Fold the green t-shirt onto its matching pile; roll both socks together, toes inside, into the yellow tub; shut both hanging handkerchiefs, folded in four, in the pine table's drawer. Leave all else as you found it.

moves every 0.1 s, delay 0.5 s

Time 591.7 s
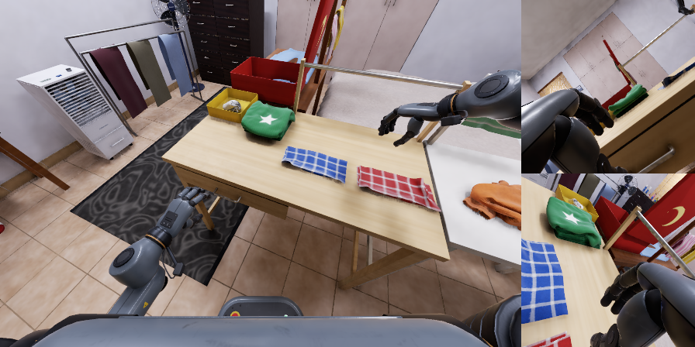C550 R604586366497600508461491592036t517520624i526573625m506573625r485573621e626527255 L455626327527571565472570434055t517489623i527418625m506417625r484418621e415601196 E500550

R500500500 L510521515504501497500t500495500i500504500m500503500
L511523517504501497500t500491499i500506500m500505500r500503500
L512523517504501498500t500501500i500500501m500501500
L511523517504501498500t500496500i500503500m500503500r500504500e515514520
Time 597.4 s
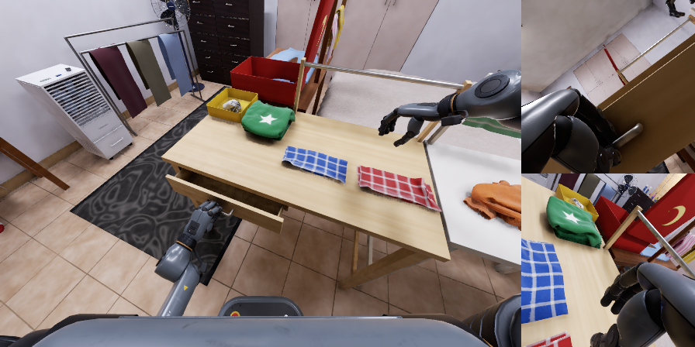C550 R605586366497600508461491592036t517520624i526573625m506573625r485573621e626527254 L462651335536558574477582447004t517466622i524446623m506446623r487446621e435614206 E500550

L494498486
L495498488
hold
L498498496t505470486m500506497r500506497
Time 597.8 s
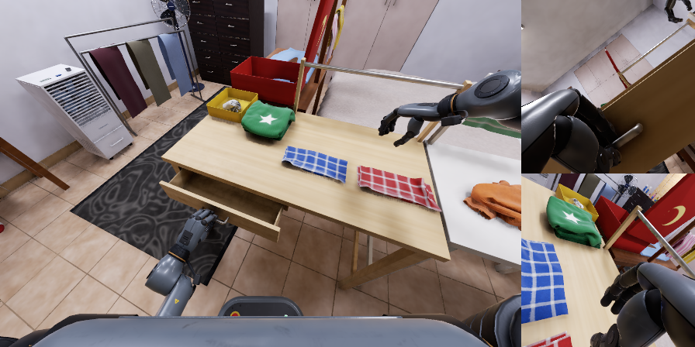C550 R605586366497600508461491592036t517520624i526573625m506573625r485573621e626527254 L458651327536558574477582447004t516466623i524446623m506446623r487446621e433610200 E500550

hold
hold
L498498497
L496499492
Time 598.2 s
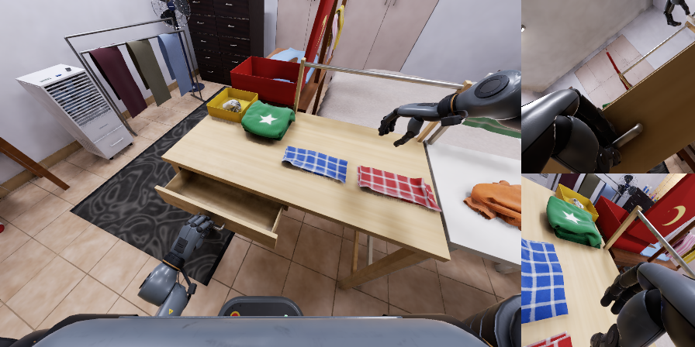C550 R605586366497600508461491592036t517520624i526573625m506573625r485573621e626527254 L456651321536557574477582447004t516466623i524446623m506446623r487446621e433608196 E500550

L494499487
L493499484
L493499484
L493499485
L493500485
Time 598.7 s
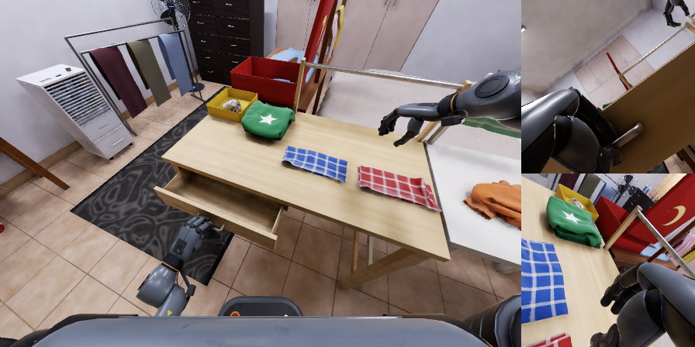C550 R605586366497600508461491592036t517520624i526573625m506573625r485573621e626527254 L456651321536557574477582447004t517466623i524446623m506446623r487446621e433608195 E500550

L493500485
L493500485
L494500487
L495500489
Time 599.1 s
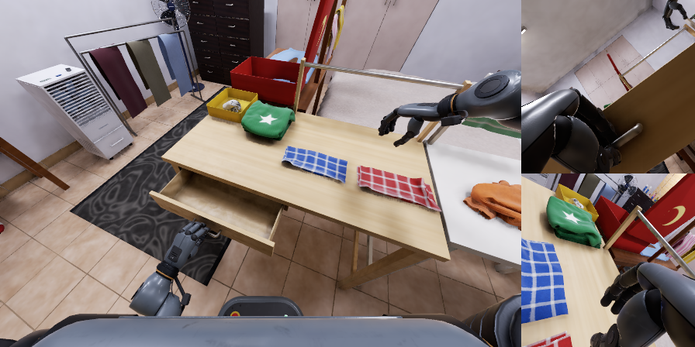C550 R605586366497600508461491592036t517520624i526573625m506573625r485573621e626527254 L453651315536557574477582448004t517466622i524446623m506446623r487446621e433605192 E500550

L495500490
L495500490
L495500490
L495500490
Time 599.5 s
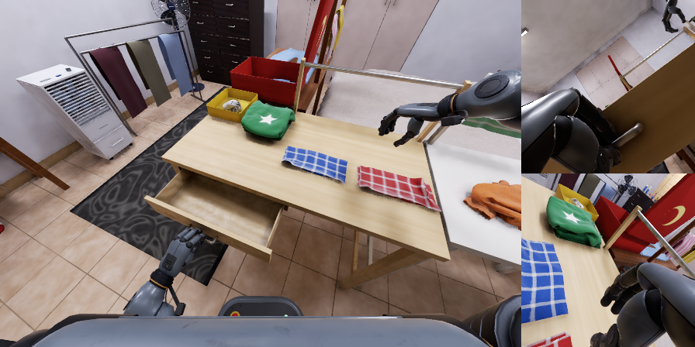C550 R605586366497600508461491592036t517520624i526573625m506573625r485573621e626527254 L451651310536557574477582448004t517466622i524446623m506446623r487446621e432602189 E500550

L495500490
L495500490
L495500491
L496500491
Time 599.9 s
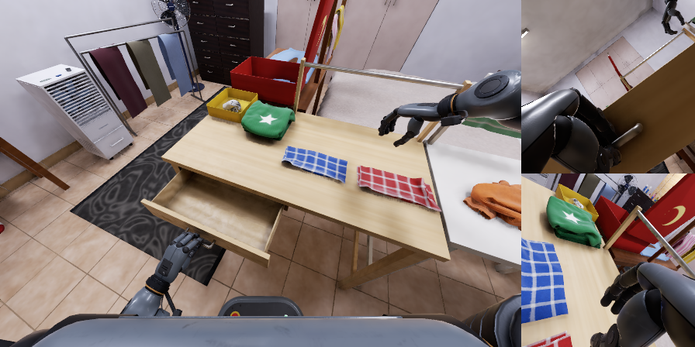C550 R604586366497600508461491592036t517520624i526573625m506573625r485573621e626527254 L449651306536557574477582448004t517466622i524446623m506446623r487446621e432600186 E500550

hold
L498500496
hold
hold
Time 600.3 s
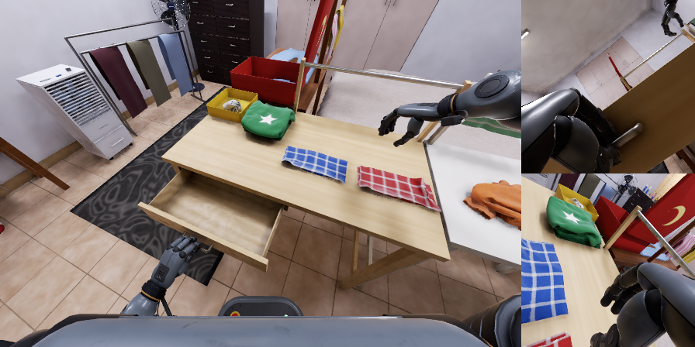C550 R604586366497600508461491592036t517520624i526573625m506573625r485573621e626527254 L448651303536557574477582448004t517466622i524446623m506446623r487446621e432598185 E500550

R494503501499495500500t500498500i500502500m500502500r500502500
R488506503499490500500t500497500i500503500m500503500r500503500
R483509506499489500500t500497500i500503500m500503500r500503500
R480510507499489499500
R476512507498488499500t500497500i500503500m500503500r500503500
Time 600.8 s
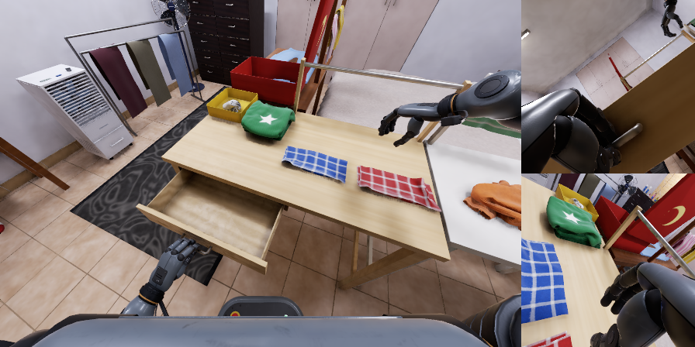C550 R605586366497600508461491592036t517520624i526573625m506573625r485573621e626527254 L447651302536557574477582448004t517466622i524446623m506446623r487446621e432597184 E500550

R474513507498488500500t500498500i500502500m500502500r500502500
R472515508499489500500t500496500i500504500m500504500r500504500
R471515509499489500500t500498500i500502500m500502500r500502500
R470516509499488499500t500495500i500504500m500504500r500505500 Lt505471487m500507496
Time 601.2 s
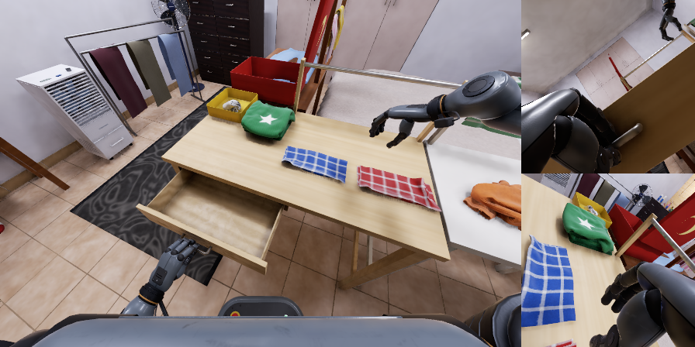C550 R599589368496600506449493586041t517518624i526576625m506576625r485576621e626529259 L447651302536557574477582448004t517466622i524446623m506446623r487446621e432597184 E500550

R470516509499488499500t500498500i500502500m500502500r500502500e489506527
R470516509499489500500t500495500i500505500m500505500r500505500
R470515509499489500500t500498500i500502500m500502500r500502500
R472515508498489500500t500495500i500505500m500505500r500505500
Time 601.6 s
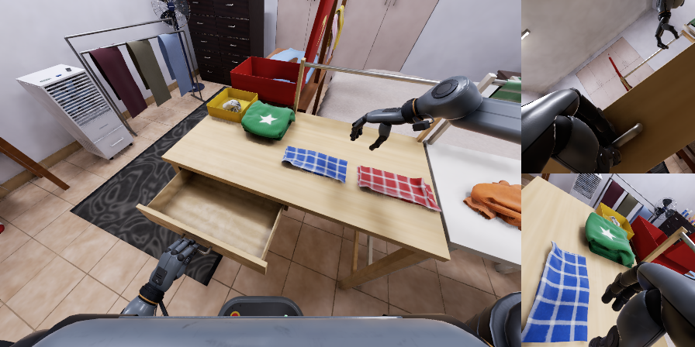C550 R587595371496600503434495575048t517515624i526579625m506579625r485580621e624532268 L447651302536557574477582448004t517466622i524446623m506446623r487446621e432597184 E500550

R473513508499489500500t500497500i500502500m500502500r500502500
R475512507499489499500t500495500i500505500m500505500r500504500
R478511506499489499500t500497500i500502500m500503500
R482510505499488500500t500495500i500505500m500505500r500505500
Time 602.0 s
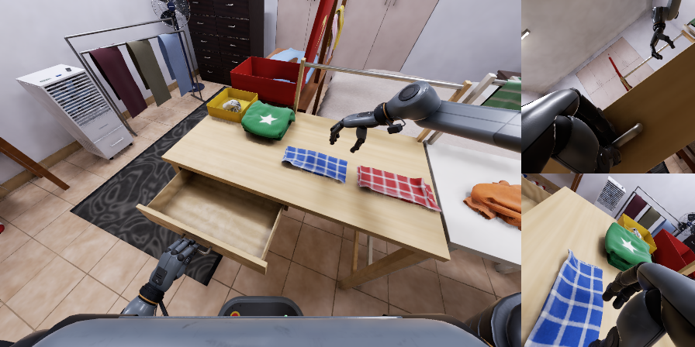C550 R574603375496600500422497563056t517510624i527583625m506584625r484584621e619535279 L447651302536557574477582448004t517466622i524446623m506446623r487446621e432597184 E500550

R486508504499489500500m500503500
R492503502499494500500
hold
hold
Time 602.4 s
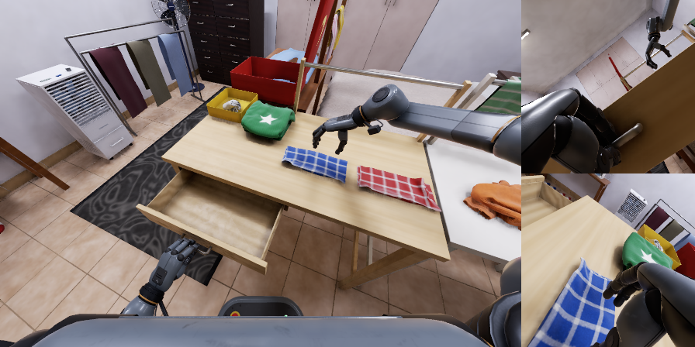C550 R562608379497600497412499548065t517506624i527588625m506588625r484588621e613540290 L447651302536557574477582448004t517466622i524446623m506446623r487446621e432597184 E500550

hold
R499510498
R498521497
R499525498
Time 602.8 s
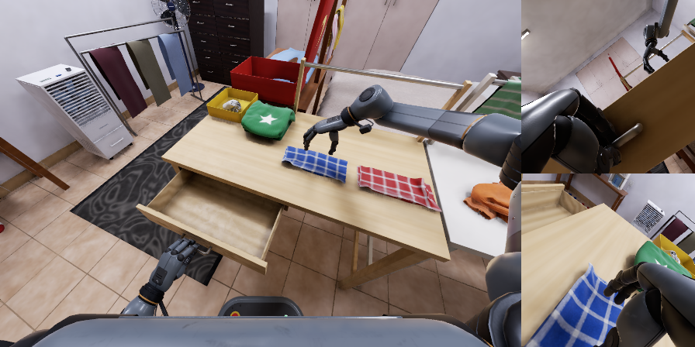C550 R558611380498600495407500537072t517502624i528591625m506591625r483592621e608544296 L447651302536557574477582448003t517466622i524446623m506446623r487446621e432597183 E500550

R500523499
R500517499
R500511499
R500507499
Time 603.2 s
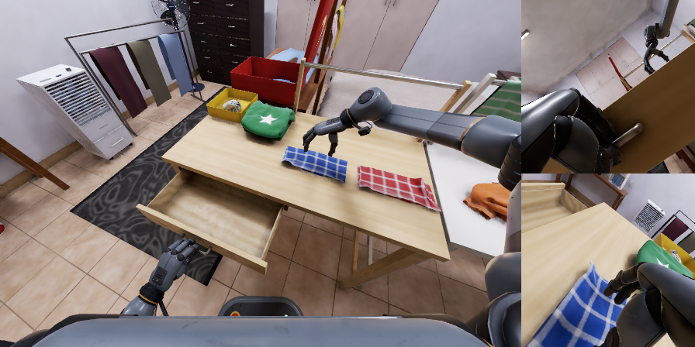C550 R557614380498600495407500537073t517502624i528591625m506591625r483592621e608545297 L447651302536557574477582448004t517466622i524446623m506446623r487446621e432597184 E500550

R500507499
R500506500
R500504500
hold
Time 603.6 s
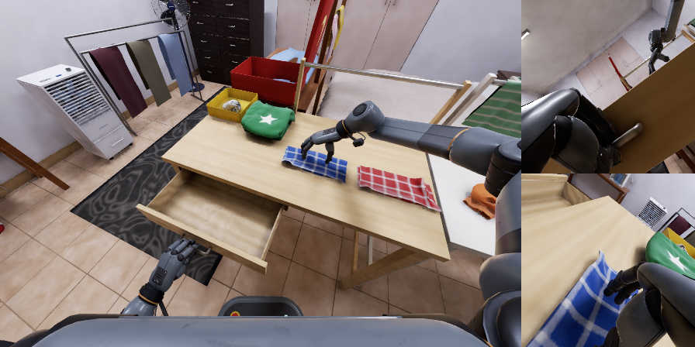C550 R557623380498600495407500537073t517502624i528591625m506591625r483592621e607550297 L447651302536557574477582448004t517466622i524446623m506446623r487446621e432597183 E500550

hold
R502503499i500501500m500499500r500496500
R503502499t501512500i500494500m500496500r501494500
R503502498t501526499i499486500m500492500
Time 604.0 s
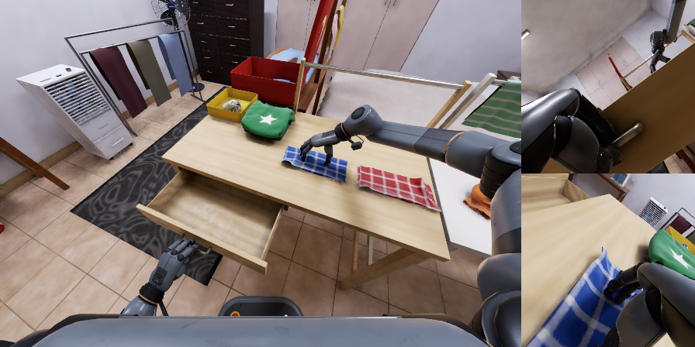C550 R557626380497600495407500537072t517502624i528591625m506591624r483592621e606552298 L447651302536557574477582448004t517466622i524446623m506446623r487446621e432597184 E500550

R504502498t502536495i498480499m500488499r500497500
R504502498500500500500t502532493i499481498m500485499r501493500
R503502499i499486498m500487499r501491500
R503501499t500501499i500496499m500494500r501494500
R503501498t499486504i500504501m500499501r500496500
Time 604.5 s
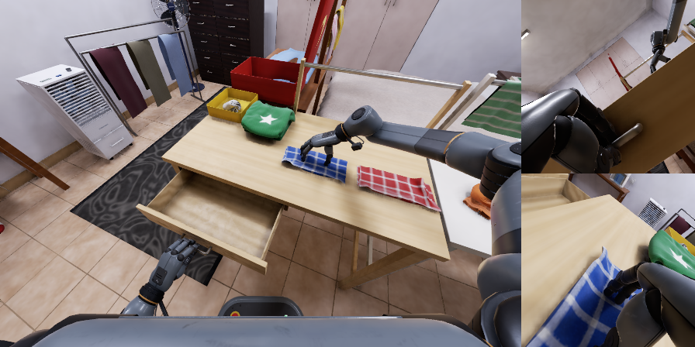C550 R557626380497600495407499537069t517504624i528590625m506591624r484588621e607552298 L447651302536557574477582448004t517466622i524446623m506446623r487446621e432597184 E500550

R503501498t498473506i501513502m500507502r500502500
R503501498t498482504i501506501m500501502r500496500
R503502498t499487501i501507500m500504501r500500499
R503502498t500495500i500501500m500501501r500498500
